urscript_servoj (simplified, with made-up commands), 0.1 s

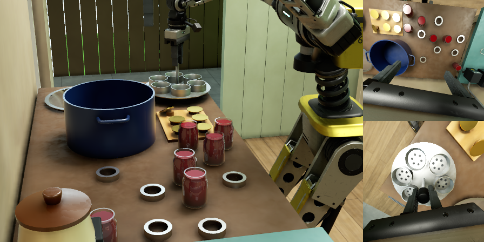R joints 114 76 -124 107 -88 78 -123, 393 -390 128, 0 0 -100, 47 88 0, 25. L joints 134 30 -115 71 -55 101 -143, 485 199 405, 0 0 -100, 0 100 0, 110. Torso joints 415. Base. Camera 471 1402 637, -5 -92 -38, -100 5 0
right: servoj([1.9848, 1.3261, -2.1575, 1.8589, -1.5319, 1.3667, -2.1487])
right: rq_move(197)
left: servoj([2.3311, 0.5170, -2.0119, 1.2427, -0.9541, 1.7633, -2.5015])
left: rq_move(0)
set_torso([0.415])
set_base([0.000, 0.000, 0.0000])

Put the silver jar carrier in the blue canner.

right: servoj([2.0032, 1.3331, -2.1400, 1.8649, -1.5222, 1.3988, -2.1500])
right: rq_move(220)
left: servoj([2.3315, 0.5183, -2.0120, 1.2449, -0.9543, 1.7624, -2.5010])
